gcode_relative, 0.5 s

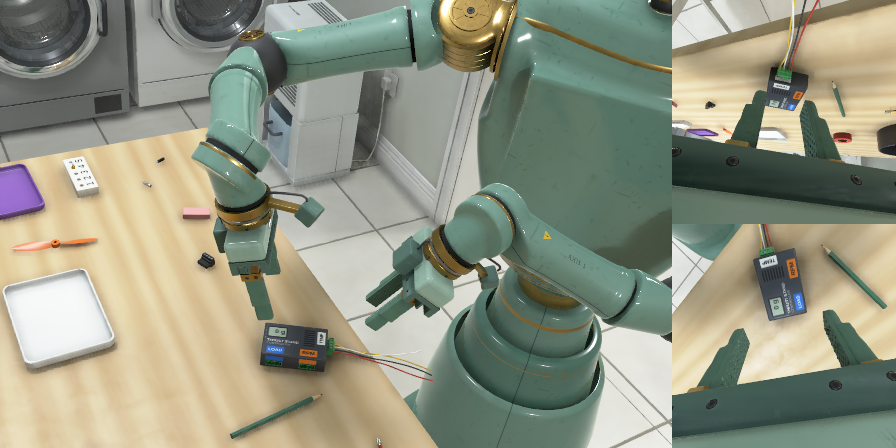R 457 -372 922, -8 25 -96, 95 31 0, 76. L 401 -234 898, 18 -54 -82, 95 31 0, 36. Camera 1184 -91 1658, -76 -21 -62, -35 93 12

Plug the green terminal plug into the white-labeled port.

M2
